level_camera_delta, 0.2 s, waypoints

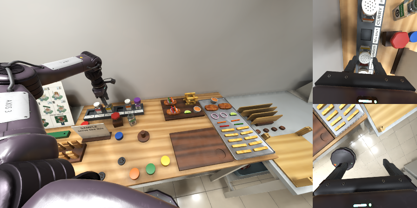R 581 350 32, 0 100 0, 94 0 -34, 110. L -347 490 528, 0 100 0, 15 0 -99, 48. Base. Head 20 44. Camera 619, 0 70 71, 100 0 0

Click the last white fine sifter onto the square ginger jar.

R500500500500500500500 L500500500500500500466
